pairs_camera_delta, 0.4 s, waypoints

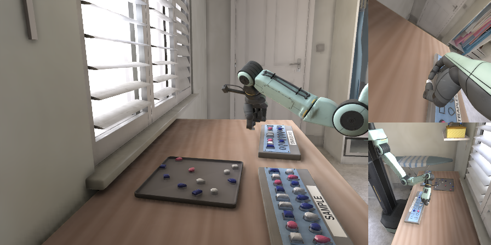R 279 26 1113, 3 98 22, 47 -21 86, 3, tips 22 39 129, 25 69 131, 8 53 80, -13 50 71. Base. Camera 333, -3 -97 -22

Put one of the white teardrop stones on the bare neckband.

position x=+82 y=-5 z=+13 rotation rx=-0.5 ry=-15.5 rz=-3.9 grip=-2 thumb thumb_x=+1 thumb_y=+3 thumb_z=-1 index index_x=+0 index_y=-3 index_z=-1 middle middle_x=+0 middle_y=+0 middle_z=+0 ring ring_x=+0 ring_y=+0 ring_z=+0 | base forward=+1 left=+0 turn_left=+0.0
